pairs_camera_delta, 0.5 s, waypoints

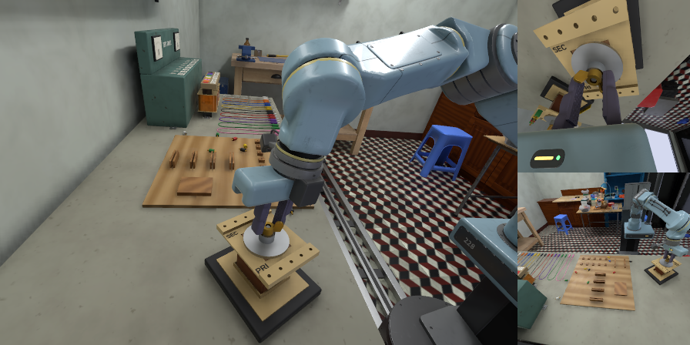R 26 71 371, -22 86 47, 83 -8 55, 26. Base. Camera 377, 9 -86 -51

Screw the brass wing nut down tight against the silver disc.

position x=+2 y=+3 z=-7 rotation rx=-8.5 ry=+32.4 rz=+17.6 grip=-1 | base forward=+0 left=+0 turn_left=+0.0
